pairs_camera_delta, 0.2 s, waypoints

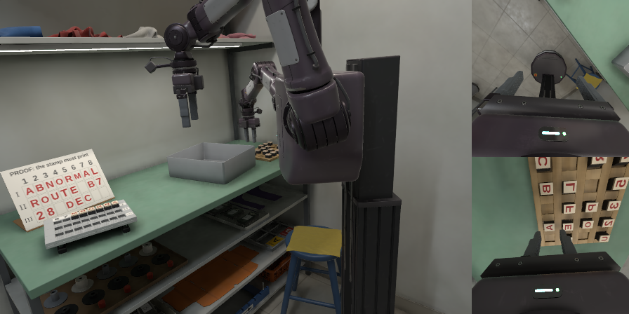R 82 -92 1715, 11 96 26, 74 9 -67, 38. L -124 -104 860, 8 96 27, 5 -28 96, 110. Base. Camera 469, -8 -96 -27

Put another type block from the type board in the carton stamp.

R: position x=+2 y=+33 z=+10 rotation rx=+0.2 ry=+0.0 rz=+0.1 | L: position x=+0 y=+0 z=+0 rotation rx=+0.1 ry=+0.0 rz=-0.1 | base forward=+0 left=+0 turn_left=+0.0
